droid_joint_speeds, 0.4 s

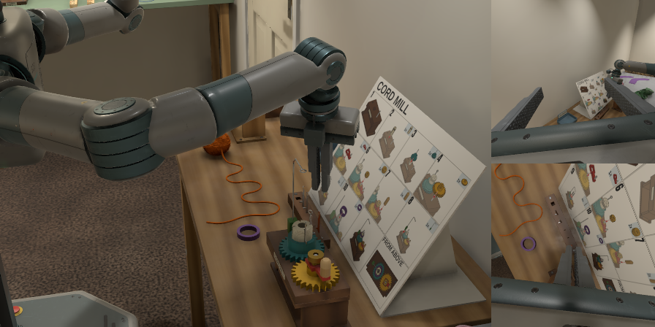R joints 106 60 -98 85 -74 85 -33, 655 -423 140, 11 22 -97, 85 -53 -2, 7. L joints 73 53 -16 139 -102 67 45, 499 159 469, 68 -73 -7, -72 -68 12, 128. Torso joints 571. Base. Camera 320 -1430 727, 17 87 -46, 98 -20 -2

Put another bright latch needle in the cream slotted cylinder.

[-0.26, -0.14, 0.12, -0.18, 0.40, -0.05, -1.04, 0.93, 0.00, 0.00, 0.00, 0.00, 0.00, 0.00, 0.00, 0.00, 0.000, 0.000, 0.000, 0.000]
